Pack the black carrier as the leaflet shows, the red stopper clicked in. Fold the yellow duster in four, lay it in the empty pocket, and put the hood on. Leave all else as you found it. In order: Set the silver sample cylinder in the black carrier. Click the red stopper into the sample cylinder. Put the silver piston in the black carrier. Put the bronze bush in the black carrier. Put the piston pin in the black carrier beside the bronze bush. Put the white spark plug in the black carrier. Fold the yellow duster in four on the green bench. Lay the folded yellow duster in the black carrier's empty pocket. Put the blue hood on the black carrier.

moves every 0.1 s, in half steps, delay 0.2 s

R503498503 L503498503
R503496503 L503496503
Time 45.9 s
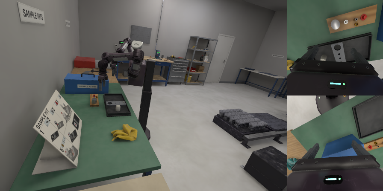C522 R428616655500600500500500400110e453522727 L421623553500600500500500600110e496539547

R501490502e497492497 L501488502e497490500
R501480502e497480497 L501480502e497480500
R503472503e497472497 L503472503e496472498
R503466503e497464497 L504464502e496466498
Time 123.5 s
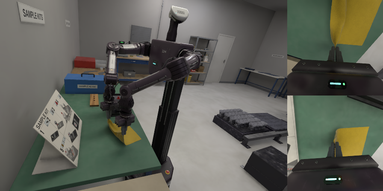C522 R456645466500600501578500563002e448531526 L488645426500600500578500562003e546530412

hold
hold
hold
R498500501 L498500501
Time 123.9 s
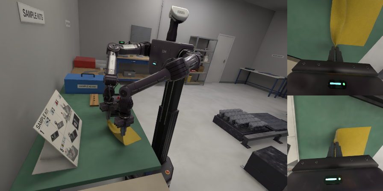C522 R456646466500600500578500563002e448532526 L488646426500600500578500563003e546530412

R498500501 L499500498
hold
R501498502
hold
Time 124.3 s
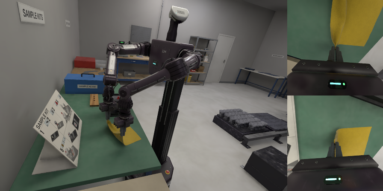C522 R455646466500600500578500563002e449532526 L488646426500600500578500562003e545530412

hold
hold
R520502517494500508500 L517504514495502507500
R540506534489502515500 L533508529487504516500e538512480
R555506545484504519500e487500525 L548510540483504523500e553518475
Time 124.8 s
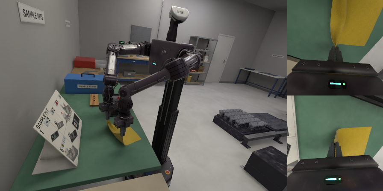C522 R456646466499600500578501563002e449532525 L488646426499600499578501562003e546530412

R562508550483506523500e492506518 L554510544481506527500
R560512551483506526500e500516506 L549514542481506527500e549530484
R555518545483506523500 L543520537484504524500e547542491
R544520536484504522500e510542496 L532522528484504522500e542542493
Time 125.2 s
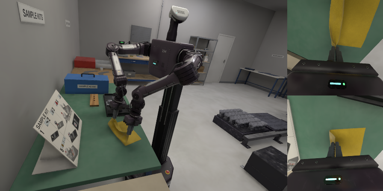C522 R468648476483598488579520558002e446532531 L498648434481597487579523557003e556532407

R534522527484502522500e511556501 L527524522484502522500e538542499
R528526523484500522500e517556496 L525526520484500522500e535540501
R527528522484500522500e522560494 L525526520486500520500e526534506
R528530520484500522500e524566500 L525526520487500522500e506528510
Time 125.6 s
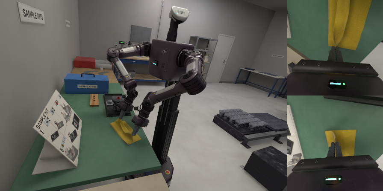C522 R477653482467592477575540553002e447541531 L505654440465591476574542552003e566542406

R528530520486500523500 L525526520487500522500e482526513
R525526520484500522500 L521524519486500520500e466530519
R521522519487500519500 L517522514486500517500e480542523
R512514511494498511500 L511512509e497534515
